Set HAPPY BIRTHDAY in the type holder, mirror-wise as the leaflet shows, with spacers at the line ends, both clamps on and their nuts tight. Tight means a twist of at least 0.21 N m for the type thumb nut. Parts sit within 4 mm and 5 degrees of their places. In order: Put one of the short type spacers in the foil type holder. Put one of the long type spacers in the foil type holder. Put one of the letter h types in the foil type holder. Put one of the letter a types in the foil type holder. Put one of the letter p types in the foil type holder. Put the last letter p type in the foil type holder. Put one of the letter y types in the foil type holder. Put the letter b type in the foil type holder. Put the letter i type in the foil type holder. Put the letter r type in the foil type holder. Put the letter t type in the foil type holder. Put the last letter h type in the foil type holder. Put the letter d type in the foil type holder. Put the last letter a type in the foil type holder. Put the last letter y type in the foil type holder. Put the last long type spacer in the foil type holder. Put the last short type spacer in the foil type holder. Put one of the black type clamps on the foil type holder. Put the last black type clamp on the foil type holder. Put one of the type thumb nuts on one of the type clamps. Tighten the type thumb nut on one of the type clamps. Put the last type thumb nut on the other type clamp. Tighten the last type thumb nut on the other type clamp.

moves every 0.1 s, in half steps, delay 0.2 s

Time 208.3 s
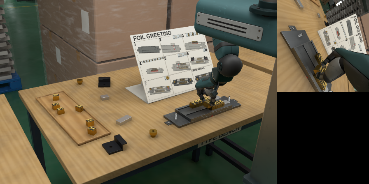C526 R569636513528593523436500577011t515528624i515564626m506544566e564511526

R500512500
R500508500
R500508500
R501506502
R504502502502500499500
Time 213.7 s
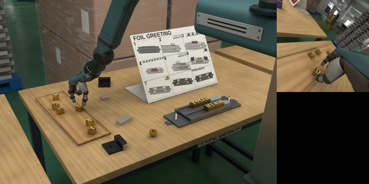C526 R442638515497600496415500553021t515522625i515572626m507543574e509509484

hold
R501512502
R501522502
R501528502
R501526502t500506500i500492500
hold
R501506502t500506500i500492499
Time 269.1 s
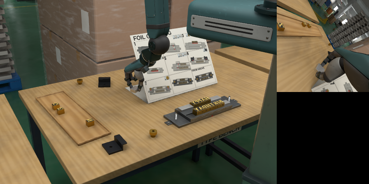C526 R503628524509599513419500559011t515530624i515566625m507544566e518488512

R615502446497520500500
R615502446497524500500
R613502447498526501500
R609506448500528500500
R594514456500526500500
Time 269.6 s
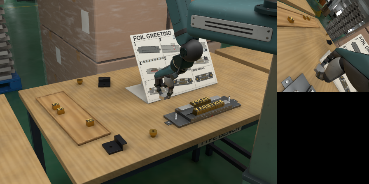C526 R532628510510599510432500573011t515530624i515566625m507544566e529498521

R575522464499524498500
R545526479499516498500
R522524492
R506514500502502499500
hold
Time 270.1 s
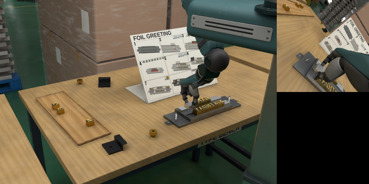C526 R550632501511599507447500585011t515530624i515566625m507544566e542512527

hold
hold
R500500500
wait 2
R500512500502498499500
R500524500502496499500
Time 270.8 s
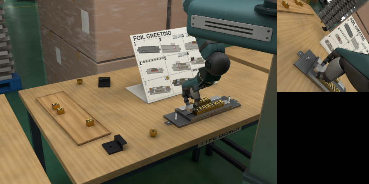C526 R551634501512599507447500585011t515530624i515566625m507544566e542513527

R500528500500496497500
R501526502502496496500
R505518503
R507508505503498497500
R505500503
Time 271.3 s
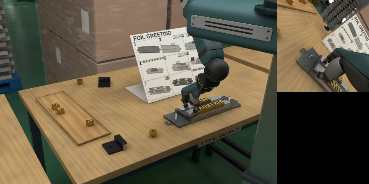C526 R551640501514599509445500583011t515530624i515566625m507544566e543518526

hold
R500502500
R500506500
R500508500
R500506500t499503499
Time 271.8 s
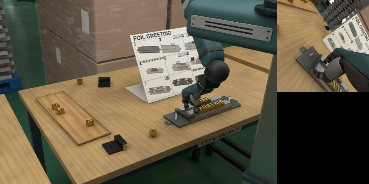C526 R552640501515598510444500583011t515530624i515566625m507544566e544519526

Rt500501500i500499500
Rt500499500i500501500
Rt500497500i500504500
hold
hold
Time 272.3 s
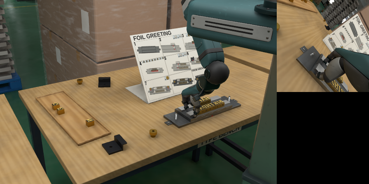C526 R552641501515598510444500583013t515528624i515567625m507544566e544519526

hold
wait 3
R500490500t500498500i500504501
R499474498
R485454489502490499500t500496500i500501500m500499503
R466444476503474497500m500499505
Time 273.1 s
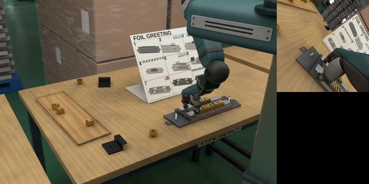C526 R552639501514598510444500583018t515525624i515572625m507544566e543517526

R437452454506450495500m500500506
R410468435510430494500t500498500m500500504
R395486424513418494500m500500503
R391496420516414494500
R391502420517416496500
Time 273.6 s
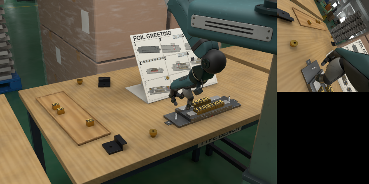C526 R535628490511597523412499548021t515522624i515572625m507543573e516511510

R393502418517420498500
R393502418518424500500
R393502418520430501500
R394506420518438503500
R396512423514446504500
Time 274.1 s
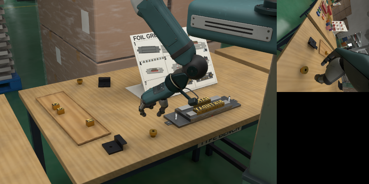C526 R507629471491591541402499481021t515521624i515572625m507543574e492506474

R415526436511460504500
R438538450508472503500
R467540471504484502500
R487532488
R499518496
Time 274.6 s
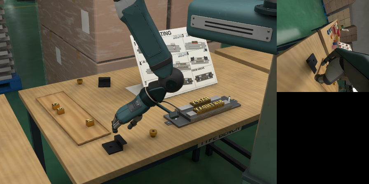C526 R487635458475586544413500450021t515521624i515572625m507543574e488507454

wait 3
R500500500
hold
hold
R500504503
R500508506501500502500
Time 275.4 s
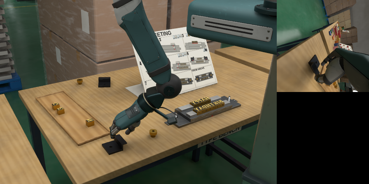C526 R487638457475586544414500450021t515521624i515572625m507543574e489509454

R500514506
R500518503
R500522500
R500520500t501505500i500497500
R500512500
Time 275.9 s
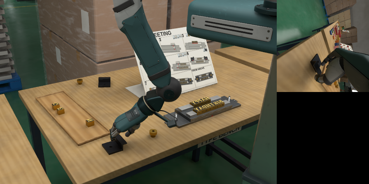C526 R487642458474586544414500450021t515521624i515572625m507543574e489513454

Rt500504500i500496500
Rt500503500i500497500
Rt500503500i500496500
Rt500503500
Rt500503500i500496500
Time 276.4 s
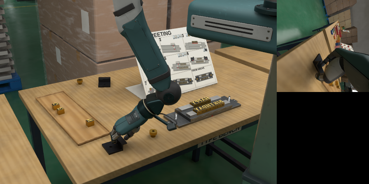C526 R487643458474586544414500450013t515527624i515567625m507543574e489514454

Rt500503500i500496500
Rt500503500i500496500
Rt500498500i500496500
Rt500502499i500498499
Rt500506498i501495498m500500497
Rt500506499
